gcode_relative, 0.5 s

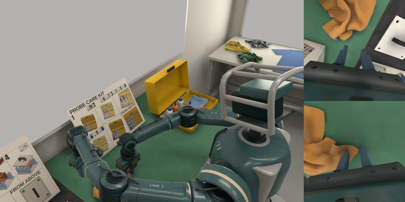R 488 146 813, 2 3 -100, -13 -99 -3, 29. L 593 303 914, 1 0 -100, -14 99 0, 36. Base. Camera -57 705 1753, 49 -67 -56, -81 -59 0

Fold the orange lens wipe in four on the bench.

T1 G91 G1 X0.1 Y2.4 Z0.0 A1.2 B-0.3 C0.0 S11.7
